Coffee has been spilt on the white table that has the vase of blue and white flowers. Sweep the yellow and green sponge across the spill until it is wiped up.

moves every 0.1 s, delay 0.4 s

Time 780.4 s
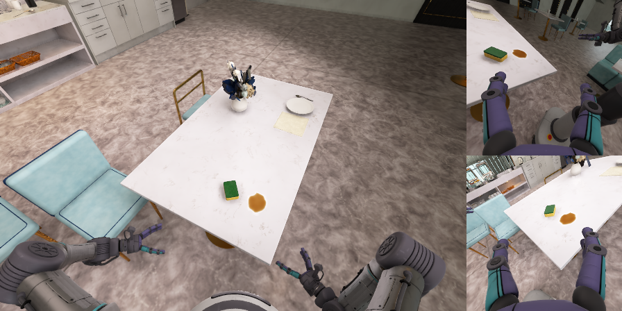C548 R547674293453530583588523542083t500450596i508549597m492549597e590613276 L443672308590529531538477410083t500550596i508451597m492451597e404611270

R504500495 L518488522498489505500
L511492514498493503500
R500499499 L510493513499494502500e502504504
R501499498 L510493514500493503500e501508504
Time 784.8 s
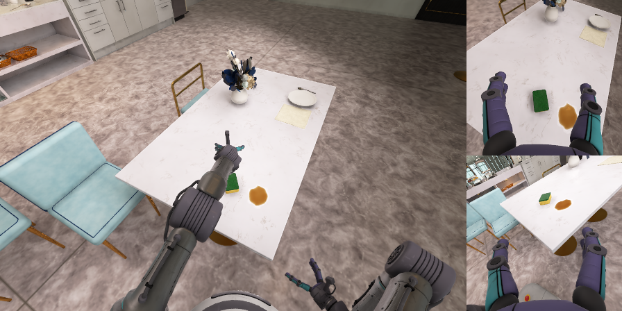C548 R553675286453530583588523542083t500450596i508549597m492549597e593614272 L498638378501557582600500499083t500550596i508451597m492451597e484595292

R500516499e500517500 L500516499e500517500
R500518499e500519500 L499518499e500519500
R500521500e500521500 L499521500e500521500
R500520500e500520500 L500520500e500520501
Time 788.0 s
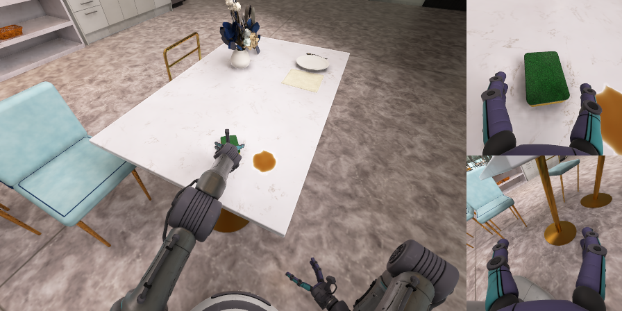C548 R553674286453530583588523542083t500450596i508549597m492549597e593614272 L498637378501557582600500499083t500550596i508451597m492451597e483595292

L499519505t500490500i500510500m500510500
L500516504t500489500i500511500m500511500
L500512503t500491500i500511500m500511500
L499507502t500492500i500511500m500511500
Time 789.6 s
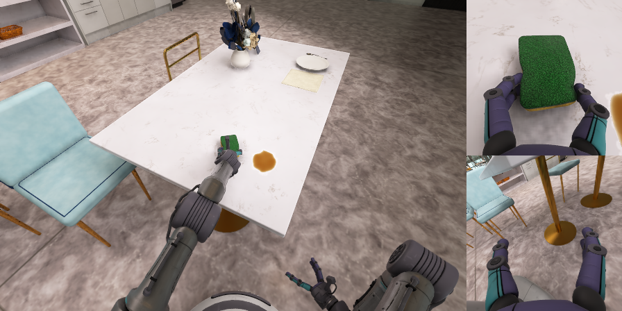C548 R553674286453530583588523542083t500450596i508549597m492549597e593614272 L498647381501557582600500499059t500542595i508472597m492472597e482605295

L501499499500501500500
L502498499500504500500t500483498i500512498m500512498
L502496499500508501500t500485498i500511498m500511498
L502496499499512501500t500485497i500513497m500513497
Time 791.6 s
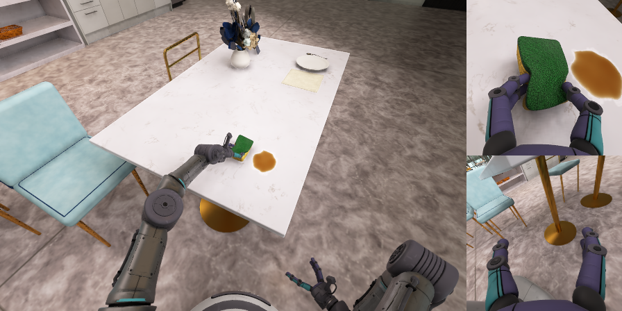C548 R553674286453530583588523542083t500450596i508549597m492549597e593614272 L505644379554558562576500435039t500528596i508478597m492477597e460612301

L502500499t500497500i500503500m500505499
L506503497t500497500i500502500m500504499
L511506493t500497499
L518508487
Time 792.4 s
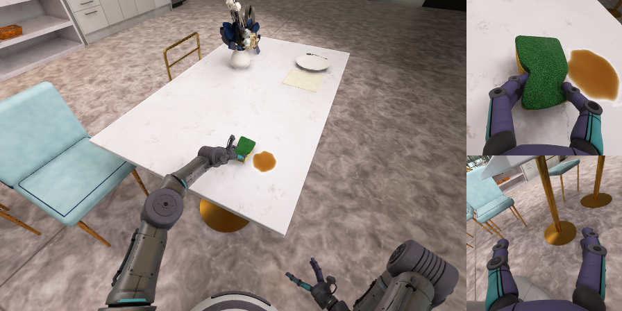C548 R553674286453530583588523542083t500450596i508549597m492549597e593614272 L508645376554557562576500435039t500527596i508478597m492477597e460611301

L527501475499500501500i500515497m500515497
L527501476t500490498i500511498m500511498
L527501478t500494499i500508498m500508498
L526501481t500496500i500507499m500507499
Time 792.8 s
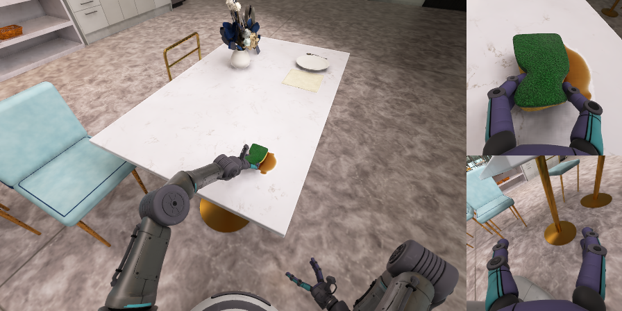C548 R553674286453530583588523542083t500450596i508549597m492549597e593614272 L520647367554557562575500434037t500526596i508477597m492478597e464603300

L525501488t500497500i500506499m500506499
L522501500t500497500i500506499m500505499
L516501511t500497500i500506499
L505500518i500506499m500505499
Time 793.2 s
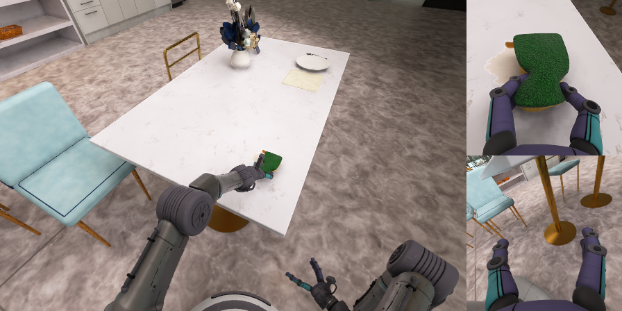C548 R553674286453530583588523542083t500450596i508549597m492549597e593614272 L531647358554558562575500434033t500523596i508479597m492480597e478594294

L492501522
L481501524
L473501523t500490499i500508499m500507499
L468502521t500484498i500511498m500511498
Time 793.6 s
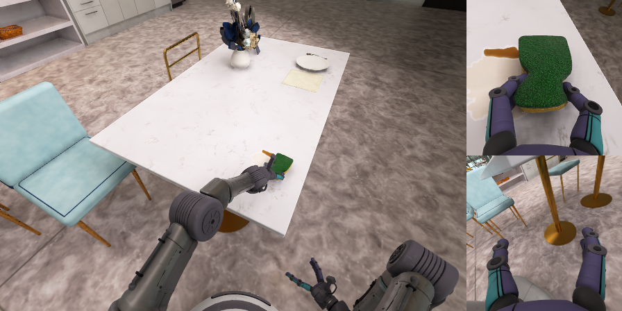C548 R553674286453530583588523542083t500450596i508549597m492549597e593614272 L539647359554558561575500434038t500527596i508478597m492479597e483599293

L466502519t500479496i500514496m500514496
L466502517t500481497i500512497m500512497
L466502515t500486498i500508498m500507498
L466501513t500491499i500505499m500504499
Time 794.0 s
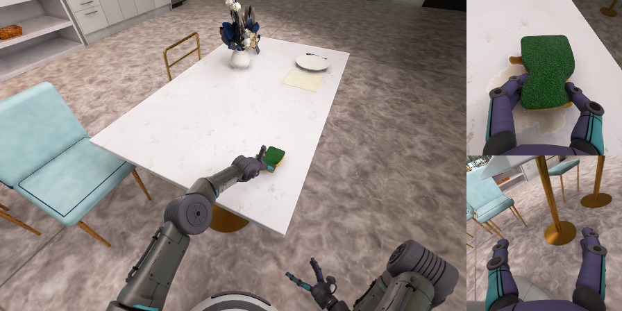C548 R553674286453530583588523542083t500450596i508549597m492549597e593614272 L531647368554557561575500434040t500530596i508479597m492480597e476609298

L469502511t500492499i500503499m500502499
L477502508t500493499i500503499
L486502505t500493499i500503499m500502499
L493502502t500493500i500503500
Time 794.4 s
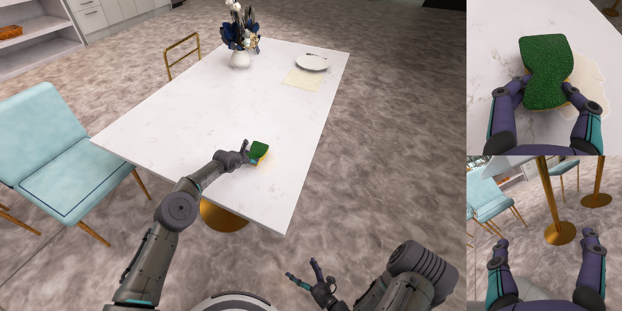C548 R553674286453530583588523542083t500450596i508549597m492549597e593614272 L517647375554557561575500434032t500526596i508483597m492484597e468613300

Lm500503500
Lt500490499i500505499m500504499
Lt500485498i500508498m500507498
L499501499t500483498i500510498m500509498
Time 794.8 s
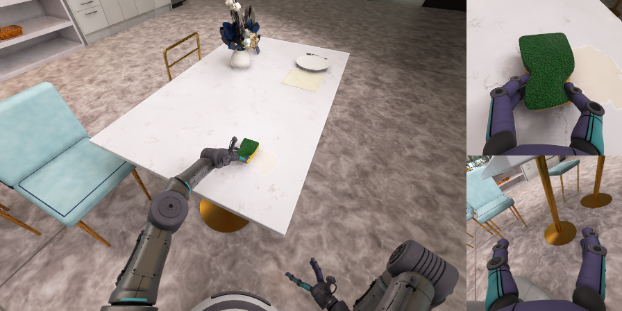C548 R553674286453530583588523542083t500450596i508549597m492549597e593614272 L509647377554557561575500434038t500530596i508480597m492481597e463614301

L501499495t500484498
L506496488t500487499i500507499m500507499e492479500
L512494478t500491499i500505499m500505499e493465496
L513496471t500494499i500505499m500505499e500459493
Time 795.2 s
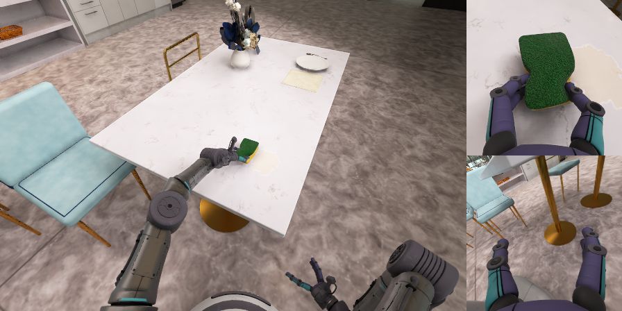C548 R553674286453530583588523542083t500450596i508549597m492549597e593614272 L509647377554557561575500434038t500530596i508480597m492481597e462614301

L513502470t500495500i500504499m500505499
L510506476500500500500t500496500m500505499
L502507487i500504499m500505499
L493506498
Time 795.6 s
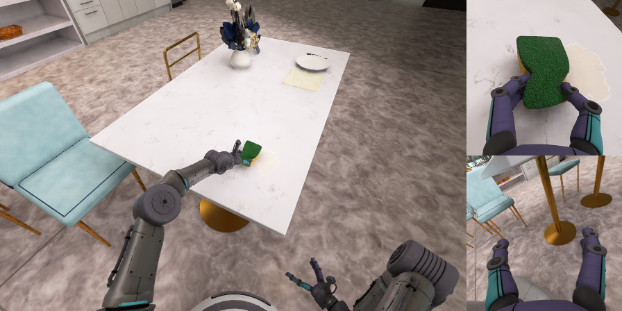C548 R553674286453530583588523542083t500450596i508549597m492549597e593614272 L513645370554557562575500434034t500525596i508480597m492480597e460605301

L486503509t500495499
L480502517t500492499i500507499m500507499
L476502522t500486498i500511498m500510498
L476502521t500480497i500514497m500513497
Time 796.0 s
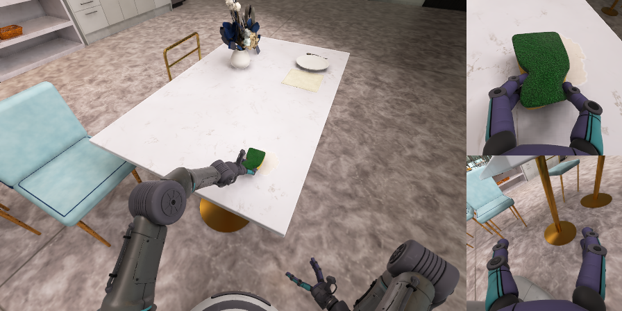C548 R553674286453530583588523542083t500450596i508549597m492549597e593614272 L515646362554557562575500434039t500528596i508477597m492478598e464593297

L481502516
L487502510t500484498i500509498m500508498
Lt500489498i500506498m500505498
Lt500491499i500504499m500503499
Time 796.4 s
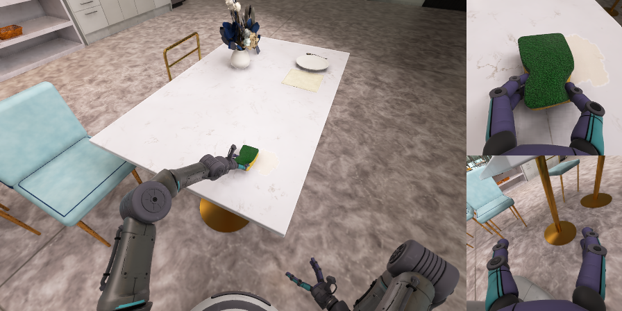C548 R553674286453530583588523542083t500450596i508549597m492549597e593614272 L508646368554557562575500434040t500530596i508479597m492480597e455601300

Lt500493499i500503499m500502499
Lt500493499i500503499m500502499
L497501502t500494500i500502500m500501500
L498500502t500502502i500492502m500491502
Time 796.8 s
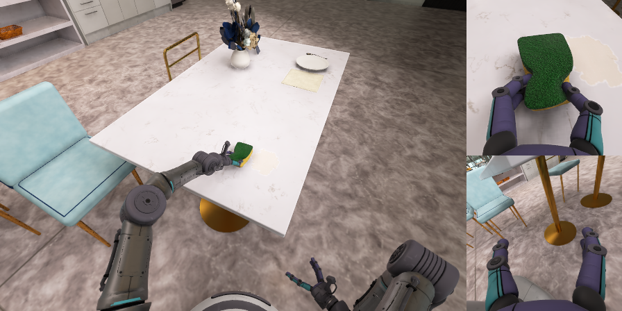C548 R553674286453530583588523542083t500450596i508549597m492549597e593614272 L503646372554557562575500434033t500527596i508482597m492483597e451607301

L498499501t500514502i500479502m500478502
L498499501t500518500i500474499m500473499
L498499502t500515498i500476497m500477497
Lt500511497i500487497m500487497
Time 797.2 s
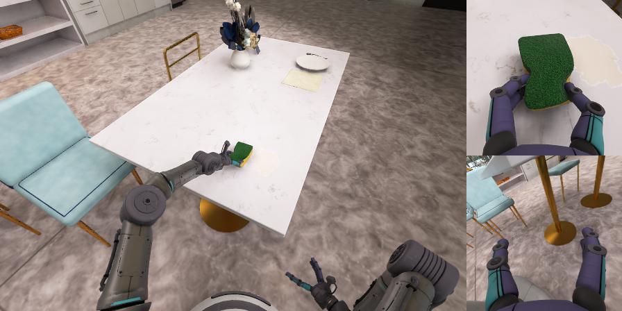C548 R553674286453530583588523542083t500450596i508549597m492549597e593614272 L503646372554557562575500434039t500530596i508479597m492480597e451607301

L499498500t500506497
L499495499
L498491499t500500499
L497485497t500498501
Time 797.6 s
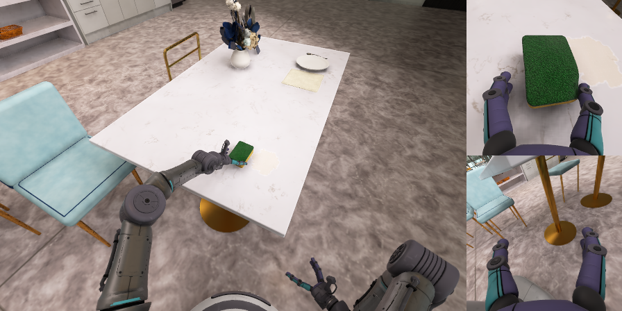C548 R553674286453530583588523542083t500450596i508549597m492549597e593614272 L503646372554557562575500434083t500550596i508453597m492454598e451606300

L494479494t500497502
L491475490t500497502e488474492
L489472487e486471489
L487472485e484473487
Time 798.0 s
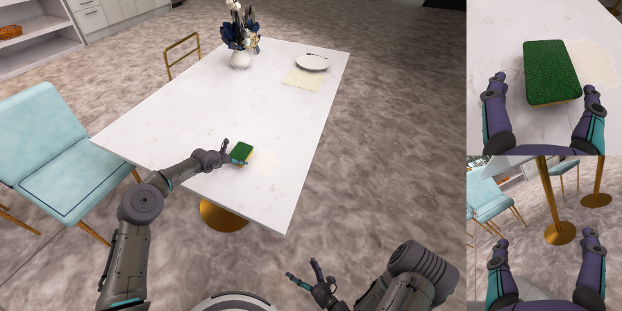C548 R553674286453530583588523542083t500450596i508549597m492549597e593614272 L502643372554557562575500434083t500553594i508450596m492451597e450605300

L487477485
L491484489
L495490494
L497496497
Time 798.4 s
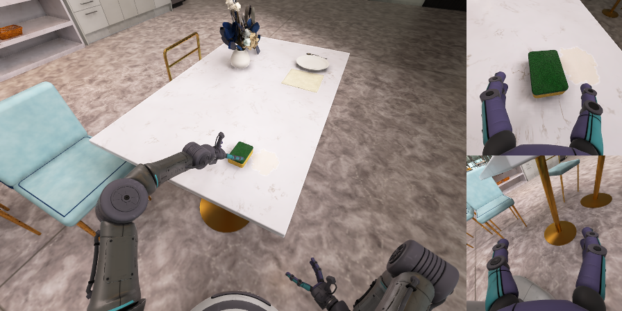C548 R553674286453530583588523542083t500450596i508549597m492549597e593614272 L498632367554557562575500434083t500550596i508450596m492451597e445594297

L499499499
hold
hold
hold
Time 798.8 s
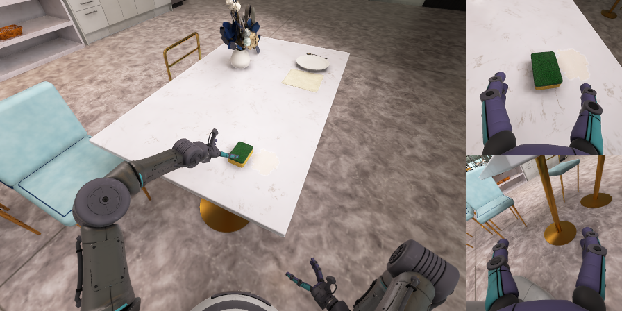C548 R553674286453530583588523542083t500450596i508549597m492549597e593614272 L494625363554557562575500434083t500550596i508450596m492451597e440587293

hold
hold
hold
hold
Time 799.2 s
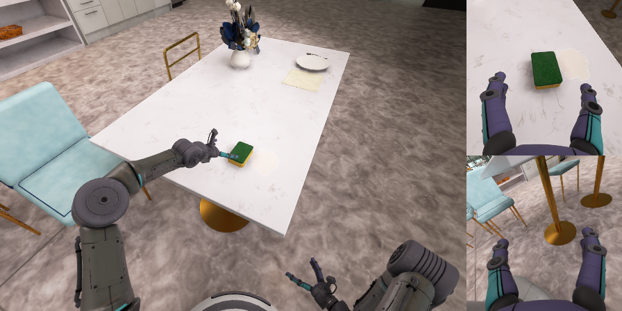C548 R553674286453530583588523542083t500450596i508549597m492549597e593614272 L494625363554557562575500434083t500550596i508450596m492451597e440587292

hold
hold
hold
hold
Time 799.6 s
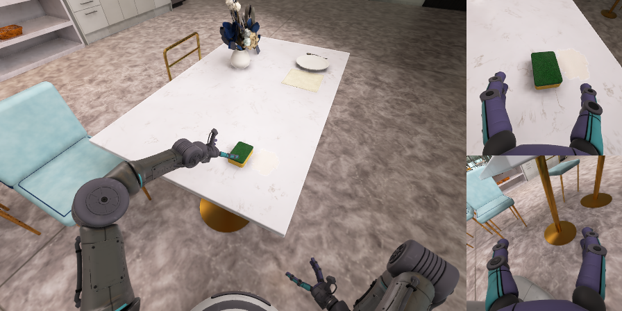C548 R553674286453530583588523542083t500450596i508549597m492549597e593614272 L494625363554557562575500434083t500550596i508450596m492451597e440587292

hold
hold
hold
hold
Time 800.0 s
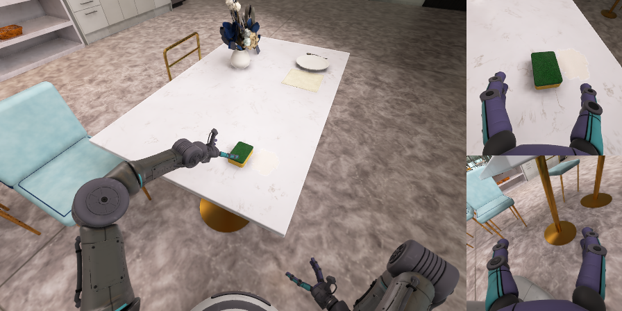C548 R553674286453530583588523542083t500450596i508549597m492549597e593614272 L494625363554557562575500434083t500550596i508450596m492451597e440587292

hold
hold
hold
hold
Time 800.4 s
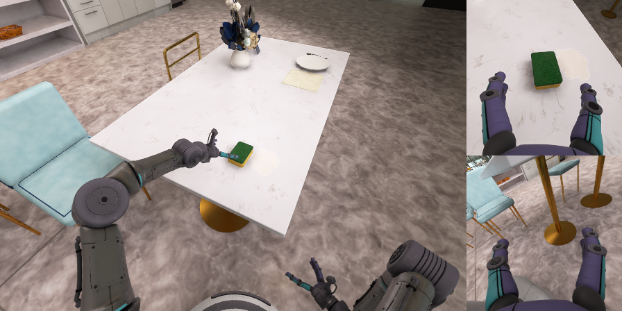C548 R553674286453530583588523542083t500450596i508549597m492549597e593614272 L494625363554557562575500434083t500550596i508450596m492451597e440587292

done
